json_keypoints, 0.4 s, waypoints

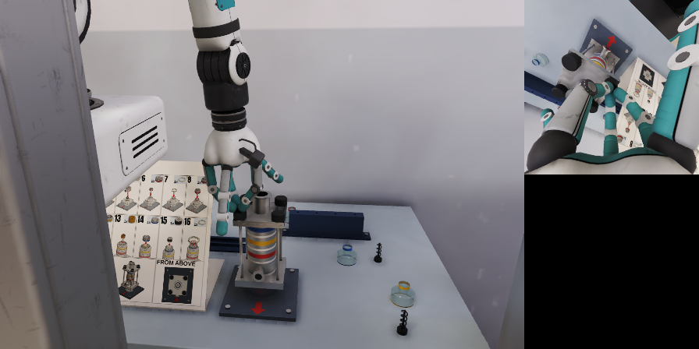R 340 -164 221, 6 -5 -100, 35 94 -3, 3, tips 0 -9 146, 113 -37 129, 7 8 146, -7 6 146, -109 -35 133. Base. Camera -326 -287 520, 94 11 -34, 11 -99 -1
{"arm": {"points": [333.6, -157.8, 341.0, 336.2, -175.2, 221.7, 344.3, -153.4, 221.0], "thumb": [0.0, -9.1, 146.2], "index": [112.9, -36.5, 129.1], "middle": [6.9, 7.9, 146.4], "ring": [-7.3, 5.9, 146.1], "little": [-109.3, -35.1, 132.6]}, "base": [0.0, 0.0, 0.000]}

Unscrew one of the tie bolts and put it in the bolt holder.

{"arm": {"points": [333.9, -158.2, 330.9, 347.4, -178.2, 212.4, 333.0, -152.2, 210.1], "thumb": [0.0, -15.5, 149.1], "index": [112.9, -36.3, 129.2], "middle": [4.6, 8.4, 147.0], "ring": [-2.2, 13.1, 147.4], "little": [-112.9, -36.3, 128.8]}}
